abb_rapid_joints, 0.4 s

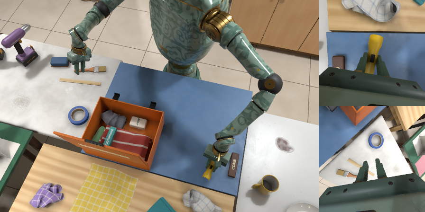R joints 51 26 -40 93 80 -116 -19, 558 -175 210, 33 11 -94, 93 11 34, 22. L joints -5 80 -28 88 73 -39 46, 363 592 52, 36 14 -92, 36 -93 0, 26. Torso joints 410. Base. Camera 774 737 1368, -29 -37 -88, -76 65 -2
T_ROB_R: MoveAbsJ [50.6,25.8,-40.2,93.3,80.3,-115.9,-19.5], vmax, fine, tool0;
T_ROB_R: g_MoveTo 22.2;
T_ROB_L: MoveAbsJ [-5.2,80.4,-27.9,88.0,72.9,-38.7,46.3], vmax, fine, tool0;
T_ROB_L: g_MoveTo 26.1;
Set_torso [410.4];
Set_base [0.0,0.0,0.0];

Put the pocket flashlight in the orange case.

T_ROB_L: MoveAbsJ [-4.0,88.1,-25.7,102.0,72.4,-47.6,61.7], vmax, fine, tool0;
T_ROB_L: g_MoveTo 21.4;
